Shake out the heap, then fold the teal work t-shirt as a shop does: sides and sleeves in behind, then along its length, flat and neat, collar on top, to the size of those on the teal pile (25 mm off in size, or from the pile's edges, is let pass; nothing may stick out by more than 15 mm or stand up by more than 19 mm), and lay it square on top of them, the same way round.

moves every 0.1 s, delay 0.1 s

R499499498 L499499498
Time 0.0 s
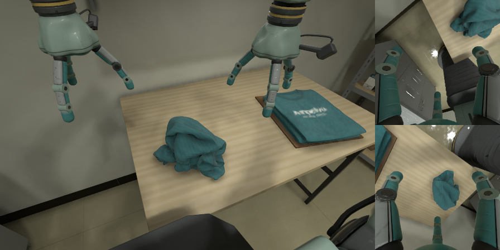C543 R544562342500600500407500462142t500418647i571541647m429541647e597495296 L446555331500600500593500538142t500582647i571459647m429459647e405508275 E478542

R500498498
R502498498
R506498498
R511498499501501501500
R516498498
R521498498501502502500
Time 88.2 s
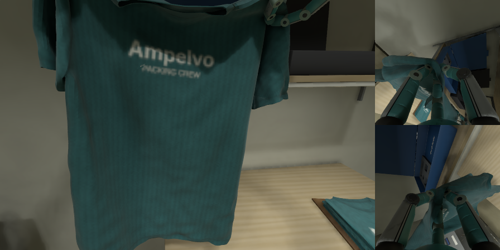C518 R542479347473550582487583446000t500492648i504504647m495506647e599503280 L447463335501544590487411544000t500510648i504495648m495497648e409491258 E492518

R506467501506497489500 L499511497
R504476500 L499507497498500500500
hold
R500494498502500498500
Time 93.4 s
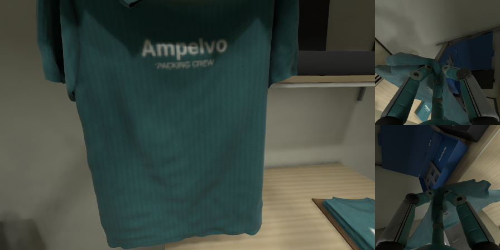C518 R544468348476547585499588452000t500492648i504504647m495506647e593497277 L447468334500547588486412546000t500510648i504495648m495497648e407492257 E492518

hold
hold
hold
hold
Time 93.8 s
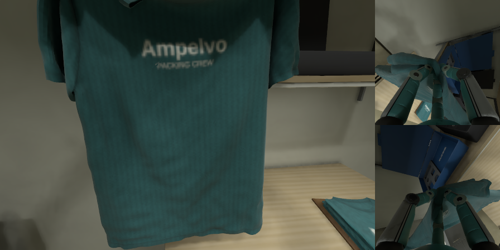C518 R544468348476547585499588452000t500492648i504504647m495506647e593497277 L447468334500547588486412546000t500510648i504495648m495497648e407492257 E492518

hold
hold
hold
hold
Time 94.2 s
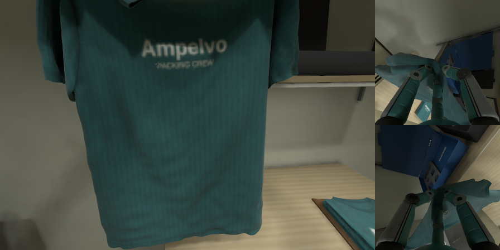C518 R544468348476547585499588452000t500492648i504504647m495506647e593497277 L447468334500547588486412546000t500510648i504495648m495497648e407492257 E492518

hold
hold
hold
R487499497500498501500 L487498495500499500500
R475499497501496502500 L475498491501498500500
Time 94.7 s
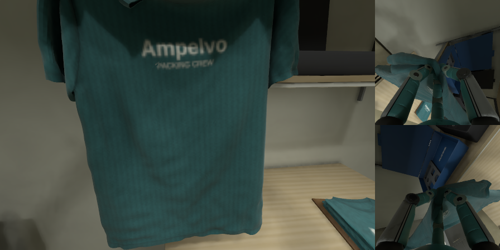C518 R544468348476547585499588452000t500492648i504504647m495506647e593497277 L447468334500547588486412546000t500510648i504495648m495497648e406492257 E492518

R463499496501494503500 L463499488
R457499496502493503500 L458500486502498500500
R455500495502492503500 L456500486502498500500
R455500495502492503500 L457501485502497501500
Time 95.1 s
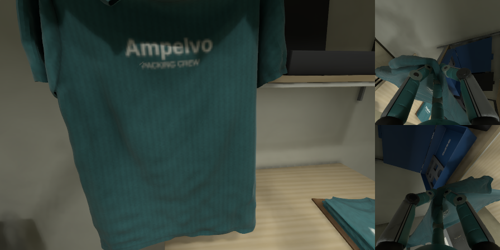C518 R535468348471546584499588452000t500492648i504504647m495506647e590497279 L439468332499546589486412545000t500510648i504495648m495497648e401494255 E492518

R457501495502492504500 L458501485502497501500
R457502496502492504500 L459501485502497501500
R457502496502492504500 L458501485502497501500
R457502496502492504500 L457502485502497501500
